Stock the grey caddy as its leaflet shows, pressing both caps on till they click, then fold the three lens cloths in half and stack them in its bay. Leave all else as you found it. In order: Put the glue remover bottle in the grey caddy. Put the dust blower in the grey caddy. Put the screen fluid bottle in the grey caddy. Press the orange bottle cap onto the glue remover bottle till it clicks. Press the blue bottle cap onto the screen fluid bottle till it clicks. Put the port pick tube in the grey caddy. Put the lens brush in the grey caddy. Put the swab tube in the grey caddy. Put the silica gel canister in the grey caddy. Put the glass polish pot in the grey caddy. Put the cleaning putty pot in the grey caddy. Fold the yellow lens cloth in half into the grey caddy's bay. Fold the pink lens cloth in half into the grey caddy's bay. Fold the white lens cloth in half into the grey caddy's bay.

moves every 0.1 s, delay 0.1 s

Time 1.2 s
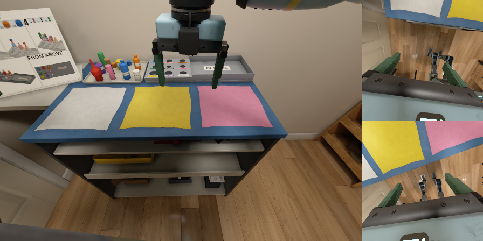C549 R503551319500600499600500490110e569508281 L416535290501600500600499490110e365501236 E506548

hold
E510493
E535477
E568455
E598436
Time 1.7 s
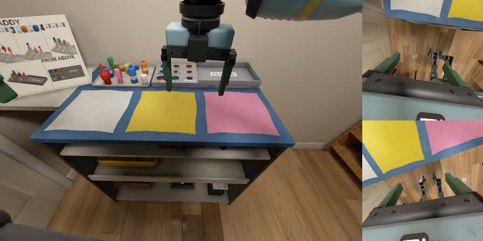C546 R510552317500600499598500482110e573509275 L421537296501600500598499483110e366502246 E510545

E614425
E612427
E591440
E556463
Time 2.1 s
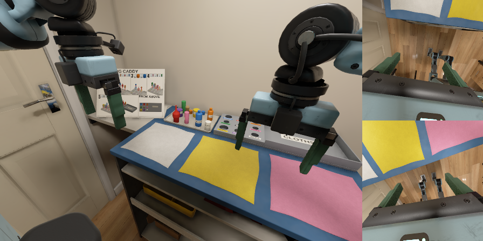C528 R549559301500600499580500440110e586516235 L460543323501600499580499440110e388509303 E537527

hold
hold
hold
hold
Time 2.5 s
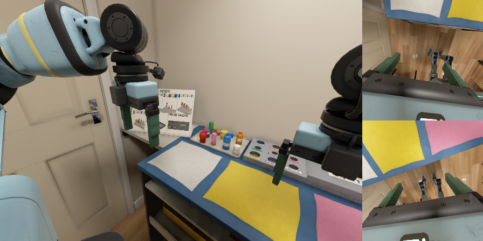C523 R559561293500600499570500429110e586518223 L473546327501600499571499429110e400511317 E545522

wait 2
B501500499
B507499493
B518498482
B532496468
B544494456
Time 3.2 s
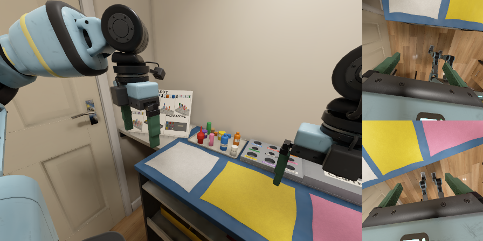C523 R559561293500600499570499429110e587518223 L474545327501600500571499429110e401511318 E545522

B553492447
B559490442
B561490440
B560490440
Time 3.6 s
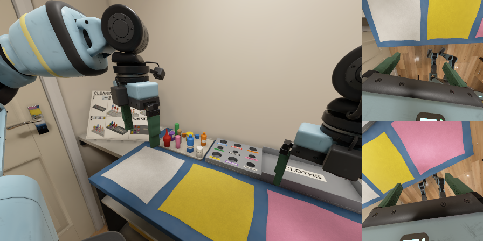C523 R559561293500600499570499429110e586518222 L474546327501600499571499429110e400511317 E545522

B556491443
B549492450
B540494459
B529496471
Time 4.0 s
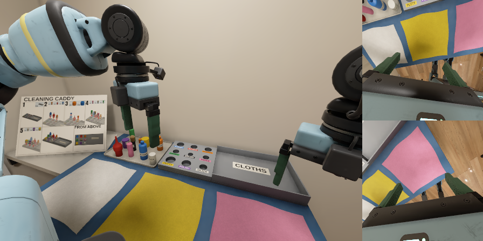C523 R559561293500600499570500429110e585518222 L473546327500600499571499429110e399511317 E545522

B516498484
hold
hold
hold
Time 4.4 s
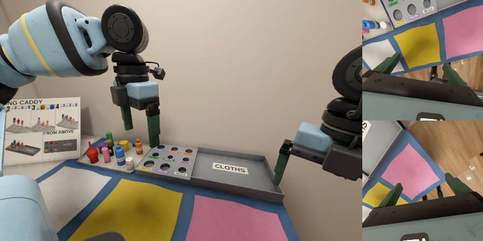C523 R559561293499600499570500429110e585518222 L473546327500600499571499429110e399511317 E545522

hold
hold
hold
hold
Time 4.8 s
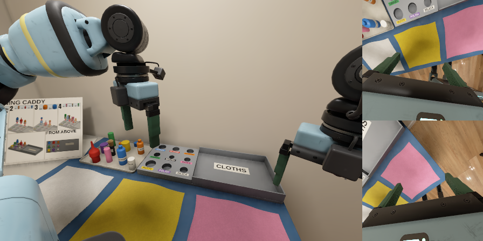C523 R559561293500600499570500429110e586518223 L473546327501600499571499429110e399511317 E545522

E501501
E513510
E530524
E542534
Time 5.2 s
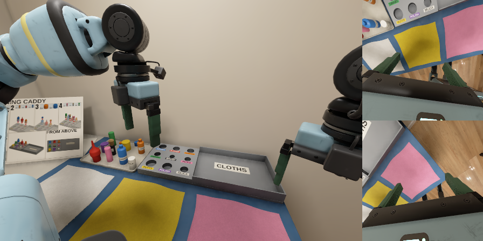C523 R559561293500600499570500428110e586518222 L475545327501600499570499428110e401511318 E546523

E537529
hold
hold
hold
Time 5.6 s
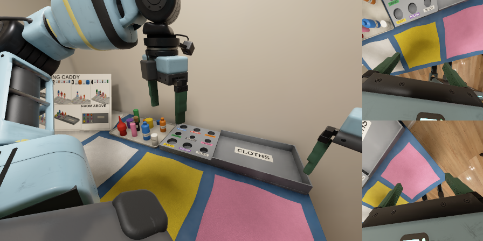C530 R569558282500600499558500418110e584515208 L490543330500600499558499419110e416508332 E554529

hold
hold
hold
L499503505500499500500
L498506512501498499493
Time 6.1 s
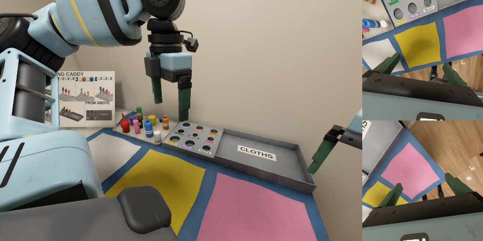C531 R569558282500600499557500418110e584515207 L491542330500600499557499418110e417508333 E555530

L497511523502496499500
L496515531502494498487
L495518535502493498500
L495518536502493498494
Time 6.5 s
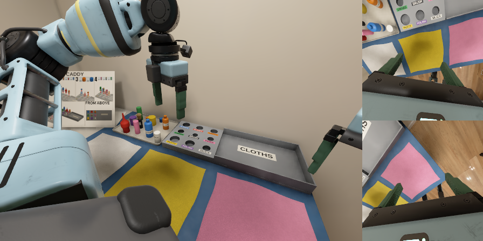C531 R569558282500600499557500418110e584515207 L490548341503600502563500422097e415513336 E555530

L495518537503493498500
L495518536503493498495
L495518536503493498500
L495518537503493498494
